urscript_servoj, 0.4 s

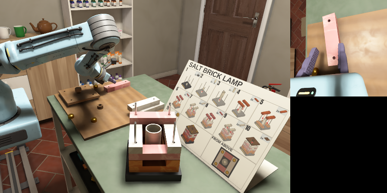R joints 25 72 57 124 50 -76 145, 595 143 72, 76 11 -64, 9 -99 -7, 49. Torso joints 575. Base. Camera 119 -842 544, 51 73 -46, 83 -56 2
servoj([0.4426, 1.2638, 0.9962, 2.1629, 0.8806, -1.3329, 2.5258])
rq_move(83)
set_torso([0.575])
set_base([0.000, 0.000, 0.0000])

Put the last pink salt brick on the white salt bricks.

servoj([0.4050, 1.2546, 0.9686, 2.1651, 0.9048, -1.4084, 2.5397])
